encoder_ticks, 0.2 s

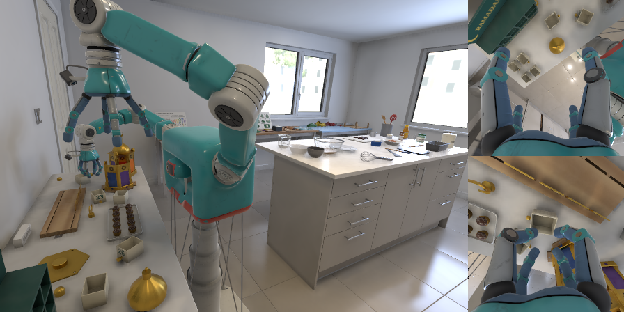R joints 89 95 -95 108 -78 75 -36, 404 -459 150, -1 -1 -100, -44 -90 1, 37, tips 0 -25 123, 25 0 123, 0 25 123, -25 0 123. L joints 138 77 -95 88 -50 113 -47, 378 317 483, 0 0 -100, 0 -100 0, 126, tips 0 73 123, 73 0 123, 0 -73 123, -73 0 123. Torso joints 417. Base. Camera 433 845 577, -54 -80 -27, -83 55 4
3066,3127,966,3274,1166,2905,1640,37,0,-25,123,25,0,123,0,25,123,-25,0,123,3613,2921,967,3050,1476,3338,1514,126,0,73,123,73,0,123,0,-73,123,-73,0,123,417,0,0,2048

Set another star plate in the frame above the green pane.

3055,3041,957,3232,1158,2871,1788,37,0,-25,123,25,0,123,0,25,123,-26,0,123,3612,2922,966,3051,1476,3338,1514,126,0,73,123,73,0,123,0,-73,123,-73,0,123,418,0,0,2048
